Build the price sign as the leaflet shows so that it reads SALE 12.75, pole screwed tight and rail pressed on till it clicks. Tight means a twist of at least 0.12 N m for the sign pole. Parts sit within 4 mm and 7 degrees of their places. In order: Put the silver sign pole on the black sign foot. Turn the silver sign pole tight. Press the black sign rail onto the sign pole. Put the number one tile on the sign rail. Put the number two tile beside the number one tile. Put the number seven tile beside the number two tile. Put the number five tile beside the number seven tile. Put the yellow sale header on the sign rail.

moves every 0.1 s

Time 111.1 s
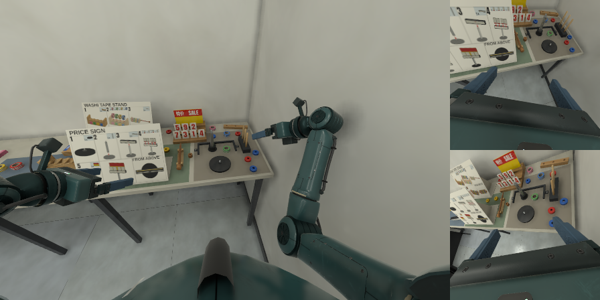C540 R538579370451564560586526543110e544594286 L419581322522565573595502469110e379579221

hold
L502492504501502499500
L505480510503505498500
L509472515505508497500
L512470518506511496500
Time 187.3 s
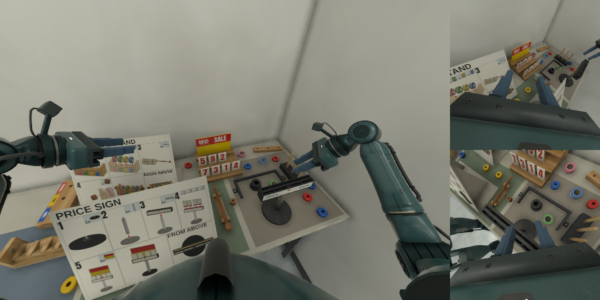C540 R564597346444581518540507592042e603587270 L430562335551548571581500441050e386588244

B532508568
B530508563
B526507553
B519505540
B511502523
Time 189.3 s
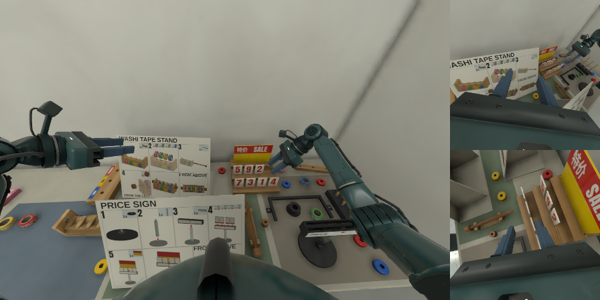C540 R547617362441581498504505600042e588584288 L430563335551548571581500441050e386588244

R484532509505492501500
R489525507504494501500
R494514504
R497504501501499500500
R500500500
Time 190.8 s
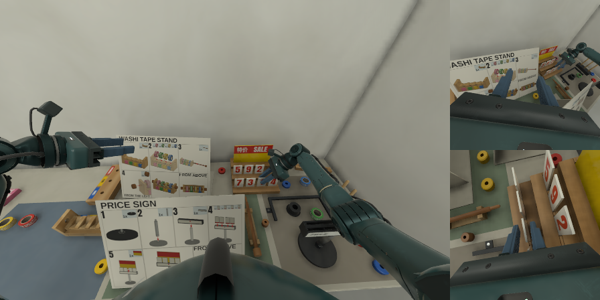C540 R542640365440580498496500600022e578586291 L430563335552548571581500441050e386588244

hold
R500500500500500500478
hold
hold
hold
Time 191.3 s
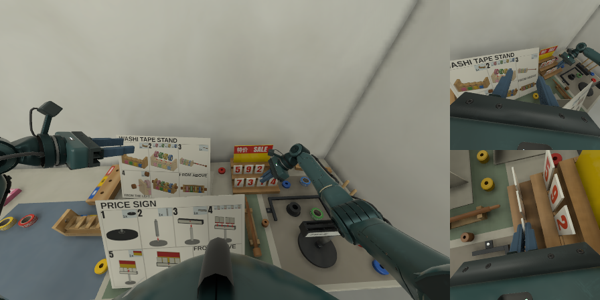C540 R542640365440580498496500600003e578586291 L430563335552548571581500441050e386588244

hold
hold
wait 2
R500489500
R500476500
R501466500
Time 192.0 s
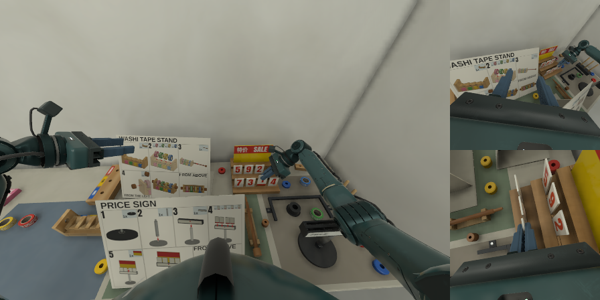C540 R542635365440580498496500600003e580586291 L430563335552548571581500441050e386588244

R501461499
R504455495500499500500
R508453487
R515460475500498501500e525500485
R520468465
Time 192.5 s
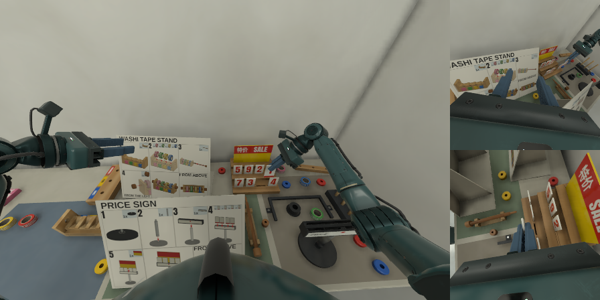C540 R547611357440580498495499600003e588585287 L430563335552548571581500441050e386588244

R523474460499498501500e535501472
R524476457499497501500e544492469
R524478456e545487466
R522478455e538488464
R521478455e536484462
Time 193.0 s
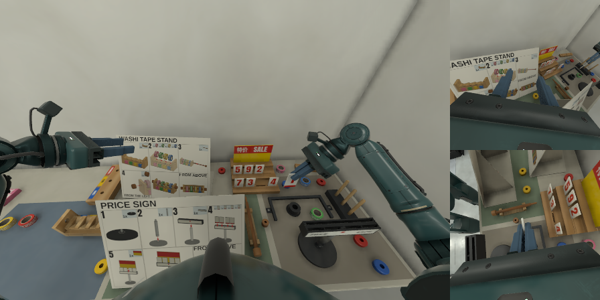C540 R559598334440580496493499600003e609581270 L430562335552548571581500441050e386588244

R520478455e537477459
R519479454499500501500e534475456
R518480453500501501500e527477454
R517483452e520482452
R515486452499501500500e510493453
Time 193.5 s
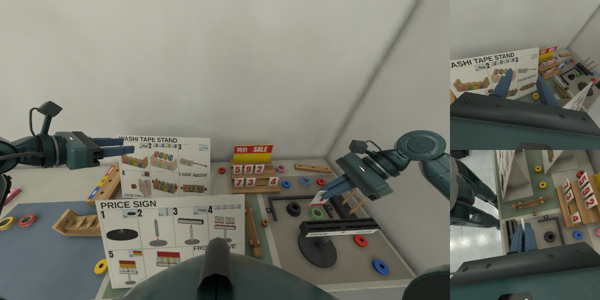C540 R569588309439580497494499600003e625570246 L430562335552548571581500441050e386588244

R513492451
R512498451499501500500e493510451
R510503456e493502453
R506505466499500499500e496495461
R503505481e498494477
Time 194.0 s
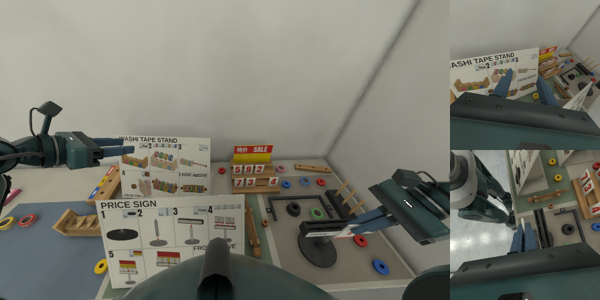C540 R574588287440580497495500600003e623572222 L430562335552548571581500441050e386588244

hold
R501501500
hold
hold
hold
R492501507
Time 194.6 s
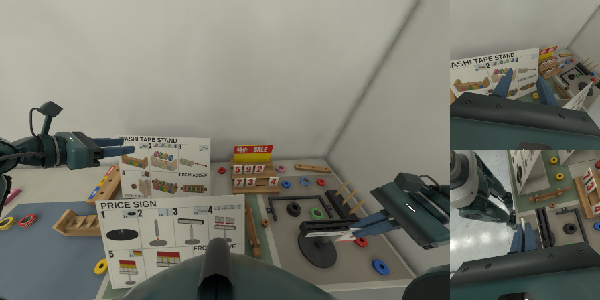C540 R574589286440580497495500600003e623571220 L430563335552548571581500441050e386588244

R483503515
R480503518501499500500
R481503518
R484504514
R488505510
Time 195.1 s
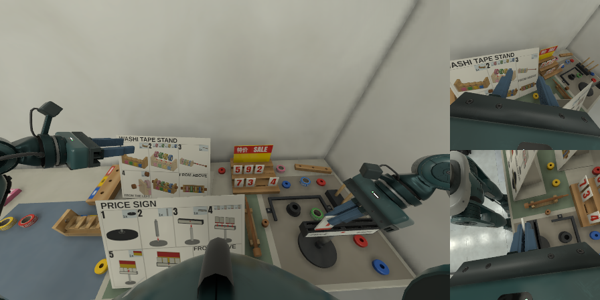C540 R565590294440580496494500600003e628565230 L430563335552548571581500441050e386588244

R493507506
R497508503
R500508501
R500508500
R500508500
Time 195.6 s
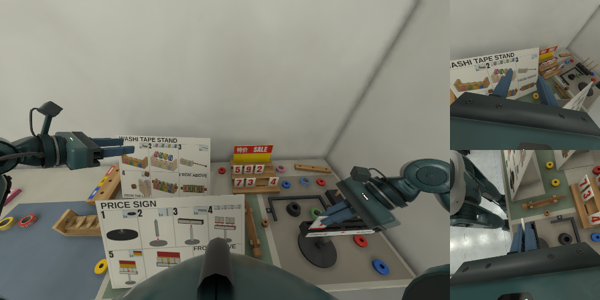C540 R563594296440580497494500600003e628564231 L430563335552548571581500441050e386588244

R500509500
R500510500
R500509500
R500506500
hold
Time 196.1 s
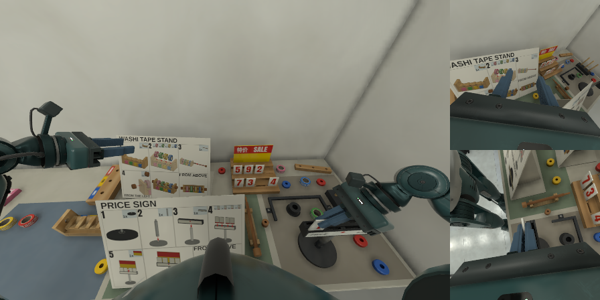C540 R563599296440580497494500600003e628565230 L430563335552548571581500441050e386588244

hold
hold
R500500500500500500519
hold
hold
hold
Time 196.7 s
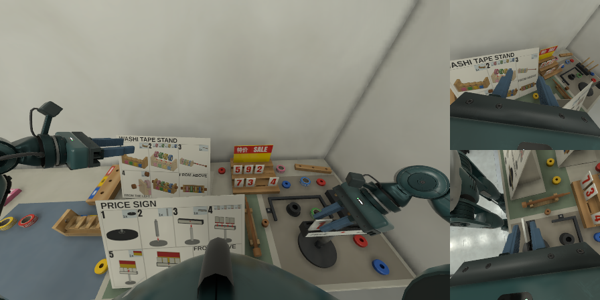C540 R563599296440580497494500600022e627565230 L430563335552548571581500441050e386588244

hold
hold
R503491500
R507476501
R514469507500502501500
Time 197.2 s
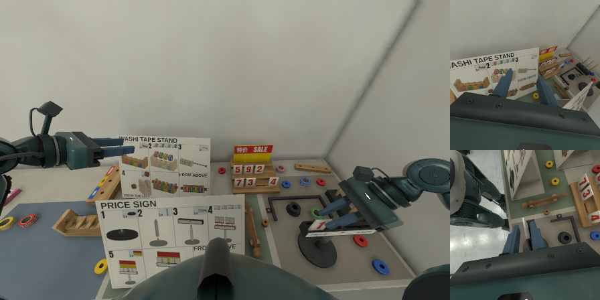C540 R565592296440580497495499600022e628564230 L430563335552548571581500441050e386588244

R522472518501506502500
R528484529502510502500
R532499537502513502500
R532513541502514502500
R530523541502514502500
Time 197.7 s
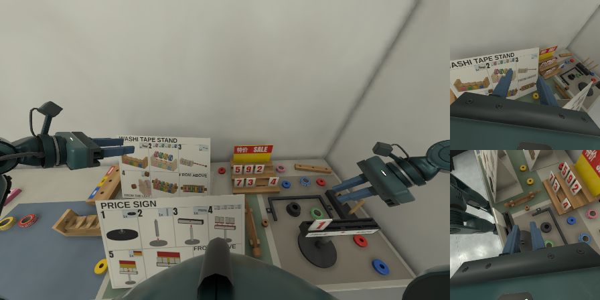C540 R580590314438577512516497599022e629562234 L430563335552548571581500441050e386588244

R527528540501513502500
R524530540501513501500
R520528537500511500500
R515524531500509500500
R509516521500506499500
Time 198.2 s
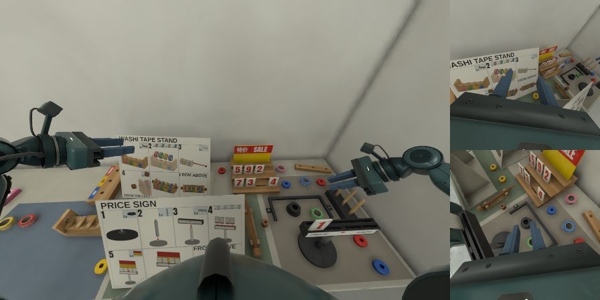C540 R591604332440576524535498594022e629562243 L430563335552548571581500441050e386588243

hold
R500502502
hold
hold
hold
B499499501
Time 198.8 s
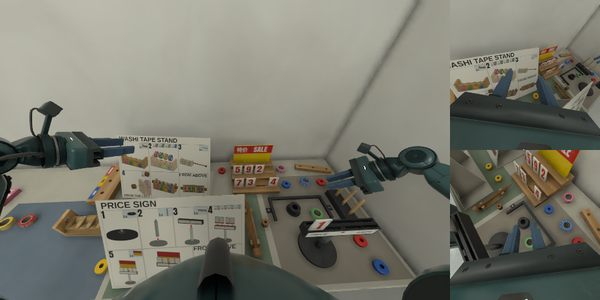C540 R592605334441577525536497593022e628563245 L430563335552548571581500441050e386588244

B499499503
B499498505
B498498507
B497497508
B497496510
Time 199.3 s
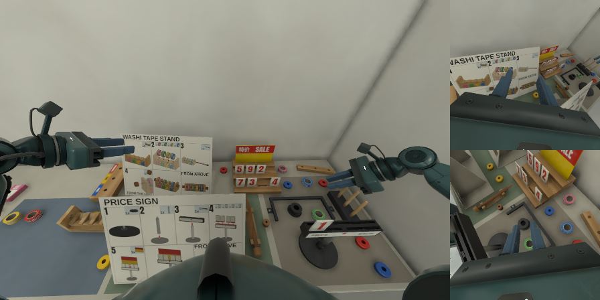C540 R592605334441577525536497593022e628563245 L430563335552548571581500441050e386588244

B497496511
B497495512
B497495513
B496494515
B496494516
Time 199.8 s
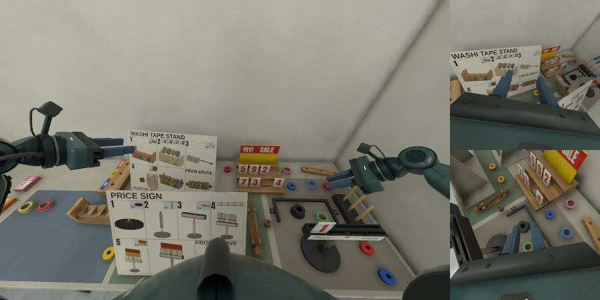C540 R591605334441577525536497593022e628563244 L430563335552548571581500441050e386588244

B496494516
B496494517
B495494517
B495493518
B495493518
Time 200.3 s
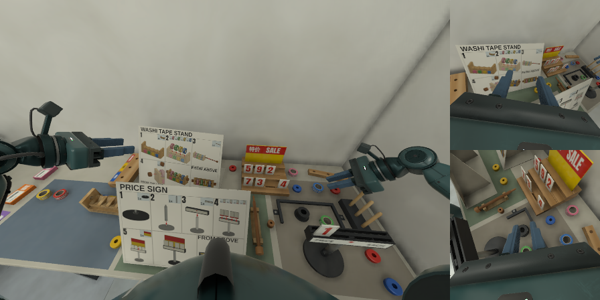C540 R591605334441577525536497593022e628563244 L430563335552548571581500441050e386588245

B495493518
B496494517
B496494517
B496494516
B495494516
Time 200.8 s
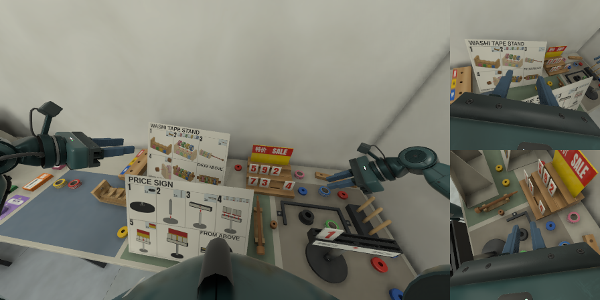C540 R592605334441577525536497593022e628563245 L430563335552548571581500441050e386588243

B496494515
B496495514
R500500500 B497495513
B497495512
B497496510
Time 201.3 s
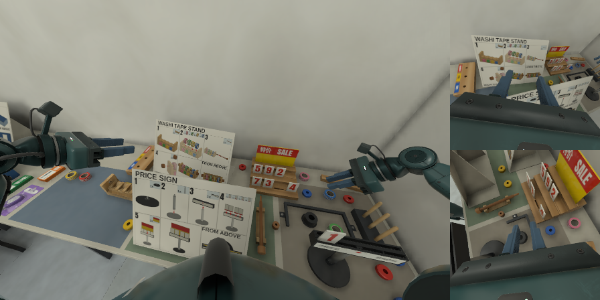C540 R591605334441577525536497593022e628563244 L430563335552548571581500441050e386588244

B497497509
B498497507
B499498506
B499499504
B499499503
